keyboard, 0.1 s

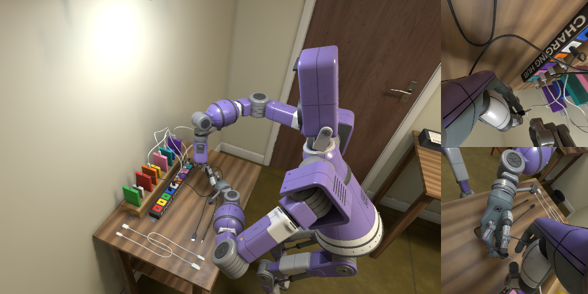R -10 903 894, -2 94 33, 3 33 -94, 10, tips 17 30 106, 17 65 108, 7 44 74, -10 40 66. L 17 924 886, -47 -40 79, 1 -89 -45, 3, tips 15 -37 124, 23 -55 125, 6 -55 125, -10 -43 56. Base. Camera 1049, 5 66 75, 100 -8 0

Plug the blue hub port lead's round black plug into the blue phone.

R> a1 r5 w3 x1 L> x3
